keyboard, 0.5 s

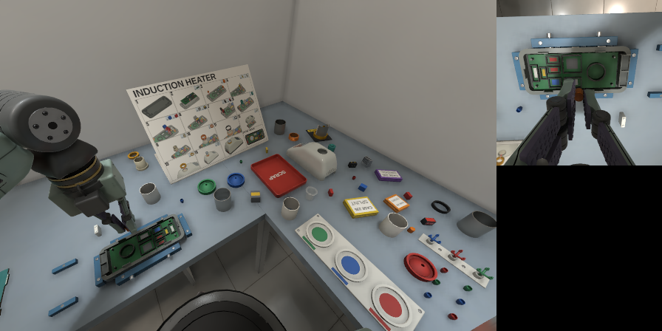R -266 363 207, 1 100 0, -85 1 -53, 9. Base. Camera 467, 0 68 73, 100 0 0

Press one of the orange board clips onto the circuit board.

> a45 f39 s17 q1 x9
